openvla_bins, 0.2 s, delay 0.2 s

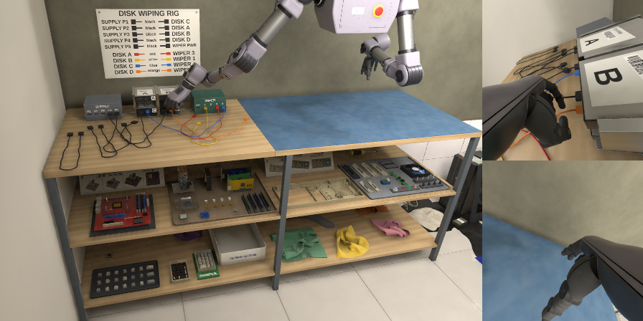R 678 -464 2066, -4 88 48, 9 -47 88, 96, tips 15 -12 123, 26 105 124, 5 106 125, -16 106 122, -40 102 103. L -333 -251 1897, -15 76 63, 78 -30 55, 5, tips 16 -32 108, 22 -61 109, 5 -44 74, -11 -40 66, -27 -38 59. Base. Camera 736, 3 -88 -47

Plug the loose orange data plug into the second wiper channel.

128 128 128 128 128 128 255 128 128 128 128 128 128 128 128 128 128 128 128 128 128 128 164 132 127 127 139 132 14 128 128 128 128 128 128 128 128 128 128 128 128 128 128 128 128 128 128
